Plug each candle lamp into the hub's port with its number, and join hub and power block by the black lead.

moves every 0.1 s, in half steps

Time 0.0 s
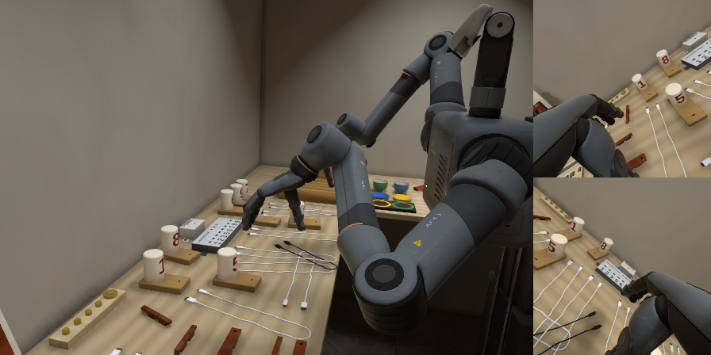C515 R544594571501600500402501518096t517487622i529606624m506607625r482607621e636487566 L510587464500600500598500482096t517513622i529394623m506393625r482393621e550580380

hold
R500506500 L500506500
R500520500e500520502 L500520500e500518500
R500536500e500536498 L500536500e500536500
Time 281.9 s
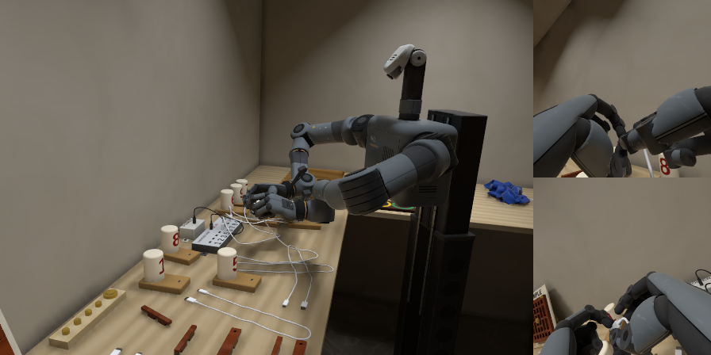C515 R498606548463531412407488535023t517527624i525567625m506567625r487540566e543569665 L493609542414547522551570550000t516466608i525444610m506455564r486457556e558567464

R498504484491518479500t500496501i500502500e472498467 Lt502491496i499510494
R497504488495512487500t500506500i499493500m500495500e481498478 Lt501495497i499507496m500500499
Rt500508499e492500490
R500500498t500508500i499493500m500495500
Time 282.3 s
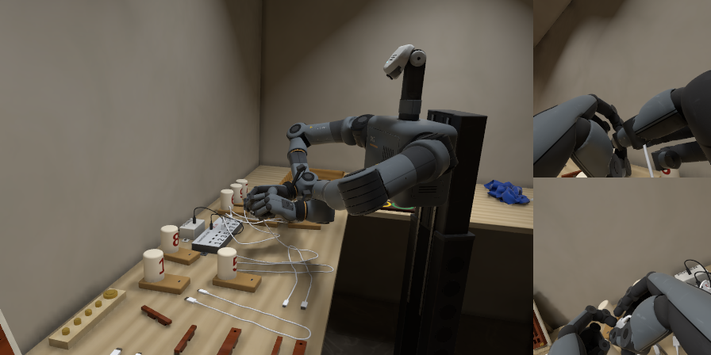C515 R497607546460531414409496542015t517530624i525561625m506563625r487540566e539569660 L493609542414547522551570550000t516466608i525444610m506455563r486457556e558567464

R500500500t500506500i499493499m500495500
Rt500505500i499493499m500495500
Rt500507500i499493500m500495500
Rt500507499i499493499m500495499
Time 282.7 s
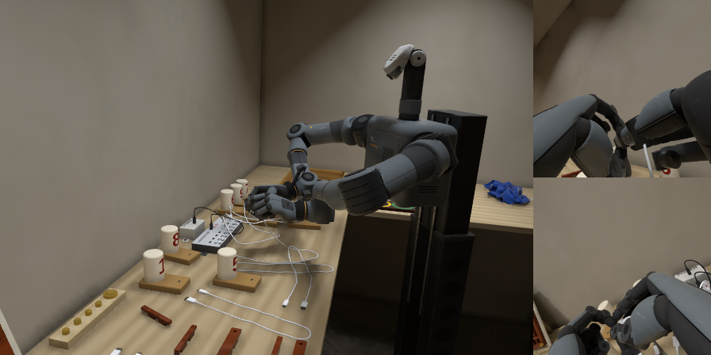C515 R497607546459531414409496542005t517535625i524557626m506558625r487540566e539569660 L493609542414547522551570550001t516467608i525445610m506455563r486457556e558567464

Rt500508499m500495500 Lt503493497
Rm500495500 Lt503491497m500500501
Rt500512496i499491497m500496498r500500499 Lt503490496i499508495
Rt502523490i499486494m500491494r500500497 Lt503489496i499509495
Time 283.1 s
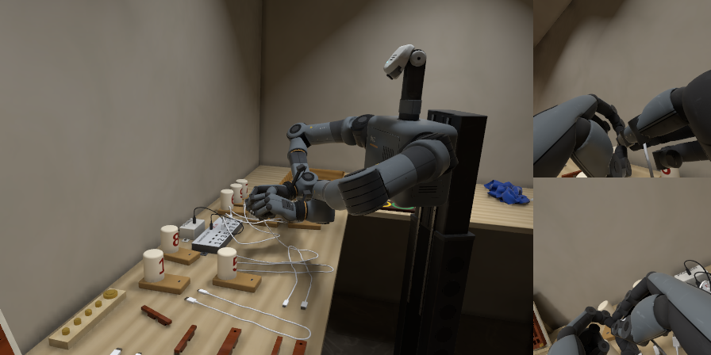C515 R497607546459531414409496542000t518539624i524554625m506556625r487540566e539569660 L493609542414547522551570550000t516467608i525445610m506455564r486457556e558567464

Rt504532484i498481492m500486491 Lt503488495i499510494
Rt503529485r500500497 Lt503487494i499511493
Rt503527486m500484491r500500497
Rt503527487r500500497
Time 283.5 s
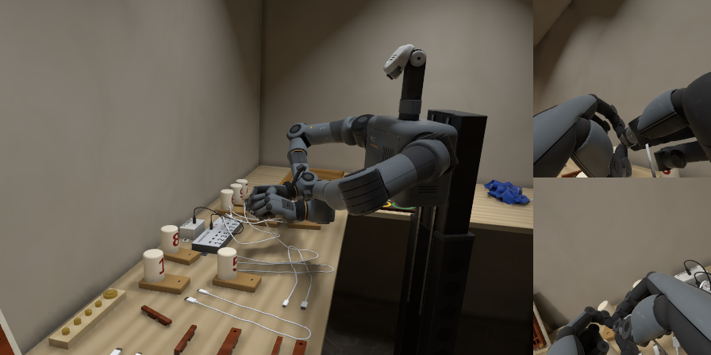C515 R497607546459531414409496542000t518542623i524552625m506556625r487541562e539569660 L493609542414547522551570550000t516467608i525445610m506455564r486457556e559567464

Rr500500497
Rr500500497
hold
Rr500501498
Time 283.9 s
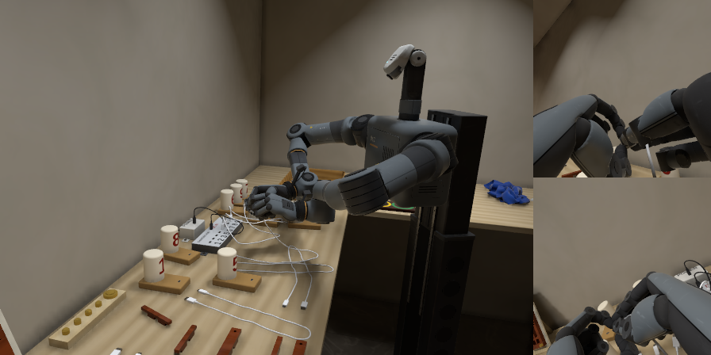C515 R497607546459531414409496542000t518542623i524552625m506556624r487541559e539569660 L493609542414547522551570550000t516467608i525445610m506455564r486457556e559567464

hold
hold
Ri499483492r500501499 Lt502491496i499507496
Lt501498499i500502499
Lt500501500i500499500
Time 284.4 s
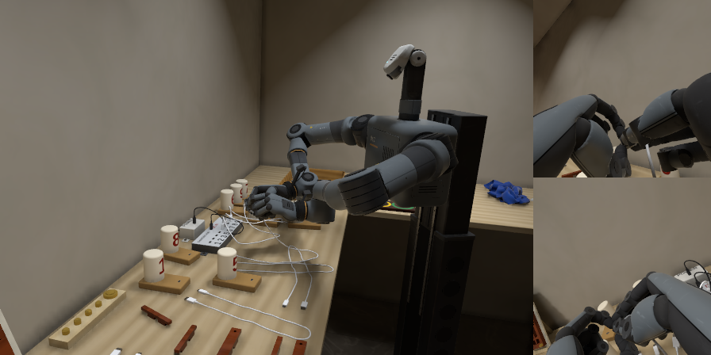C515 R497607546459531414409496542000t518542623i524552625m506556624r487542557e539569660 L493609542414547522551570550000t516467608i525445610m506455564r486457556e559567464

Lt500502500i500498500
Lt500503500i500497500
Lt500503500i500496500
Lt501506500i501490501m500501503r500501503
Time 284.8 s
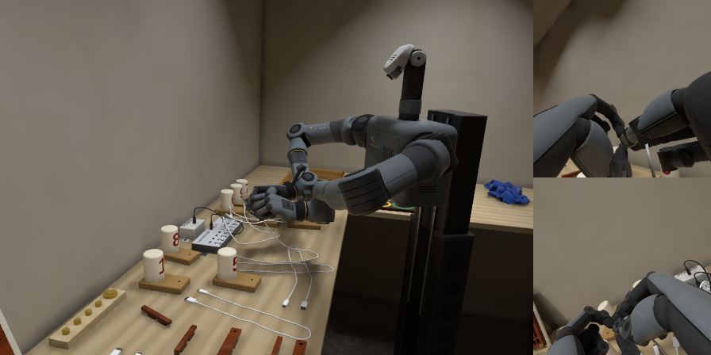C515 R497607546459531414409496542000t518542623i524552625m506556624r486542557e539569660 L493609542414547522551570550004t516469608i525443609m506455564r486457556e559567464

Lt501503500i501490501m500501507r500501505
Lt501501500i501491501m500501507r500501505
Li501494500m500500506r500501505
Rt502522490i499486494m500486492r500501499 L502500498i500499500m500500504r500501505
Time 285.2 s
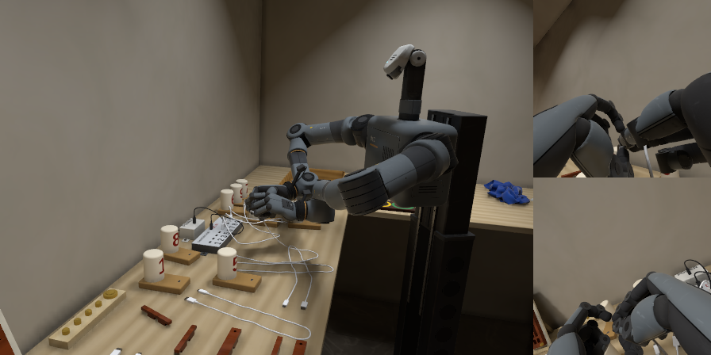C515 R497607546459531414409496542000t518542623i524551625m506556624r487542557e539569660 L493609542414546522551570550011t517472608i526432609m506456571r487459562e558567464

Rt501518492i499488495m500488493 L511496493i500503500m500500503r500501504
L522492487m500500502r500501503e518504480
L529488481e530514471
Rm500488494 L529488481e532516470
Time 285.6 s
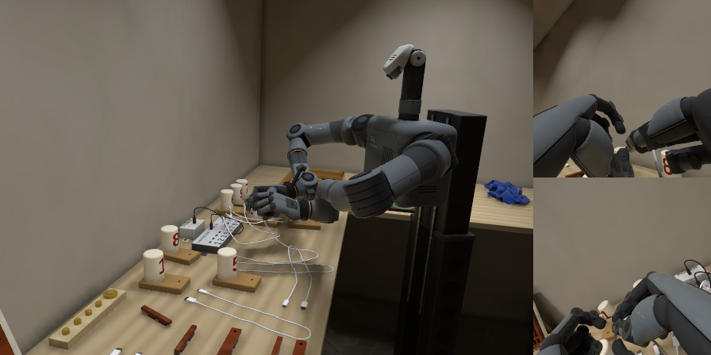C515 R497607546459531414409496542000t517541623i524551625m506555624r486543556e539569660 L497607540414547522551570550010t517472608i526435609m506456574r487460566e562568460

L516494488e520510481
L503498497
hold
hold
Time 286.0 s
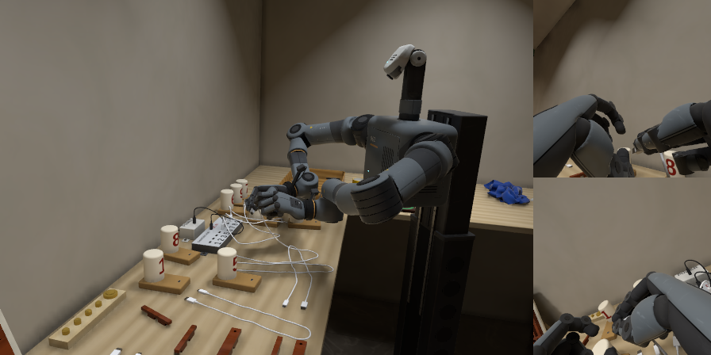C515 R497607546459531414409496542000t517540623i524551625m506555624r486543556e539569660 L499607538414547522551570550010t517472608i526435609m506456574r487460566e565570458

hold
B498500498
B491500491
B478500479
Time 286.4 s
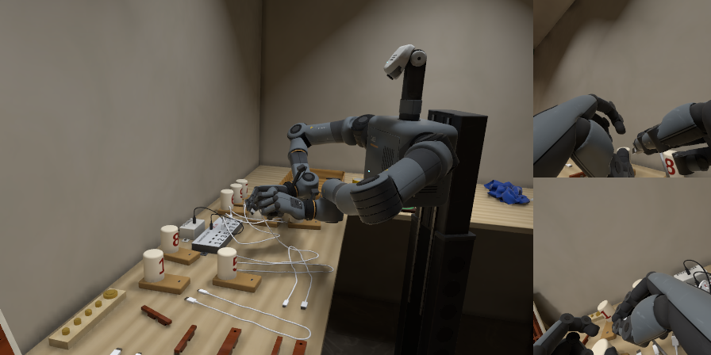C515 R497607546459531414409496542000t517540623i524551625m506555624r486543556e541569661 L499607539414547522551570550010t517472608i526435609m506456574r487460566e565570459

R505496505 B464501466
L512494506 B452502455
B444503448
R507498503 B439503445
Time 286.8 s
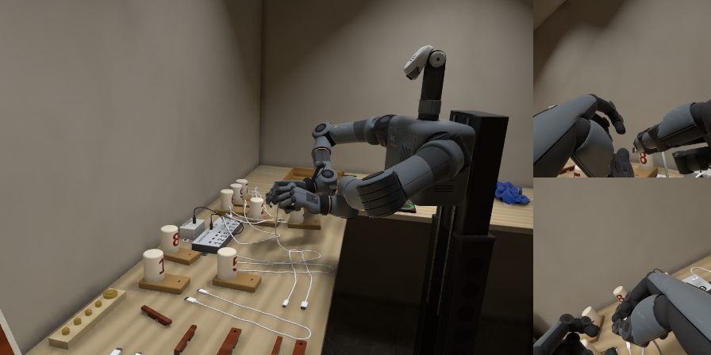C515 R516607566449531420415496553000t517541623i524551625m506555624r486543556e573569673 L517607558418547533557570543010t517472608i526435609m506456574r487460566e571570469

B438503445
L498500498 B441503448
B447503453
B457502462
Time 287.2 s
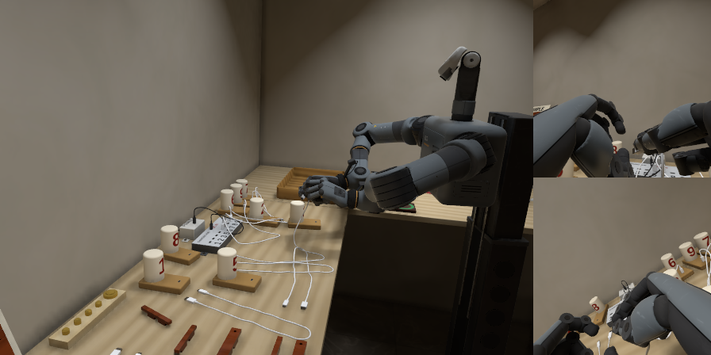C515 R543607586436531430425496566000t517541623i524551625m506555624r486543556e616569683 L543606578424546546563570533010t517472608i526435609m506456574r487460566e581570482

R496502499 L498502498 B469501474
R491504496 L493504495 B482501486
L490506494
hold
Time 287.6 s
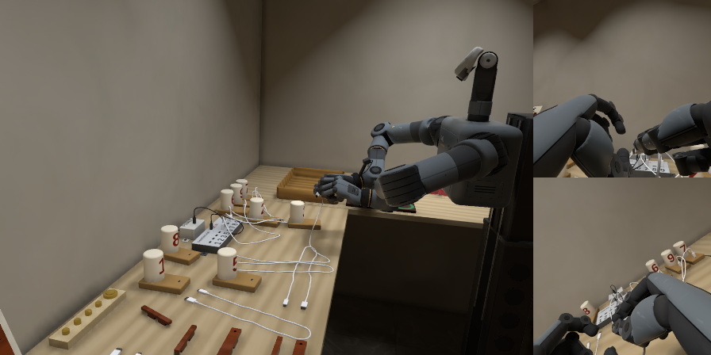C515 R553607591433531433429496570000t517541623i524551625m506555624r486543556e631569684 L553606583427546550565570530010t517472608i526435609m506456574r487460566e586570485

hold
hold
hold
hold
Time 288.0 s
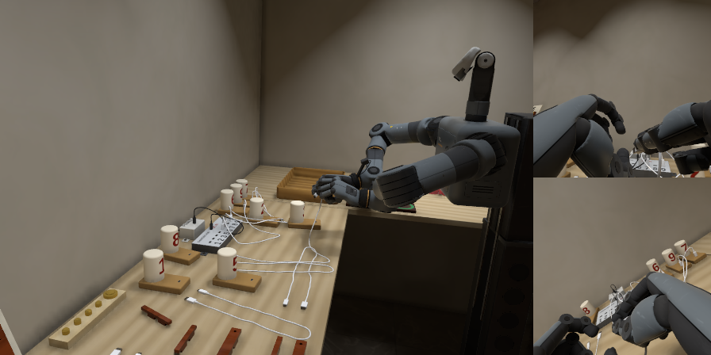C515 R552607591433531433429496570000t517541623i524551625m506555624r486543556e630569684 L552607583427547550565570530010t517472608i526435609m506456574r487460566e586570485

hold
hold
hold
hold
